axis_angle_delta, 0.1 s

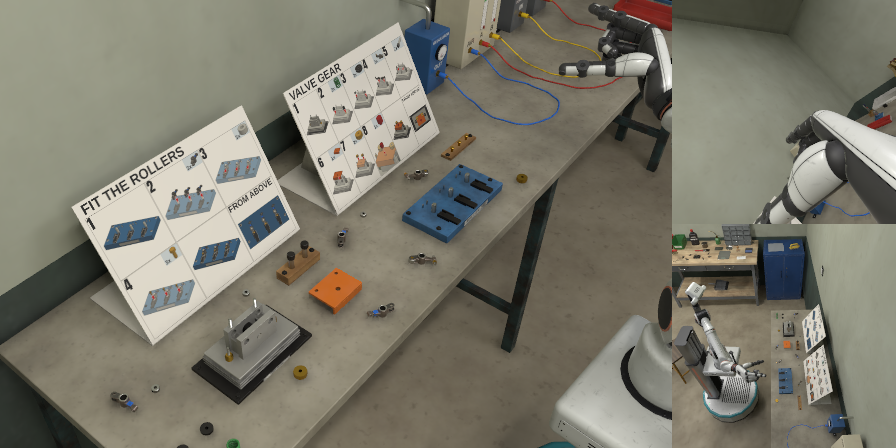R 487 -274 433, 97 23 -1, 21 -91 36, 97, tips 21 -16 175, 22 143 178, 9 62 112, -15 57 97, -31 54 92. Base. Camera -53 973 1099, 51 -54 -67, -72 -69 0

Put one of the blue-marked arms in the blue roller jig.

position: 0.0 0.0 0.0; rotation: -0.44 -0.70 0.56 0.1; gripper: 9.8; thumb: 0.0 0.0 0.0; index: -0.1 0.1 0.0; middle: 0.0 0.0 -0.5; ring: 0.1 0.0 -0.3; little: 0.1 0.1 -0.6
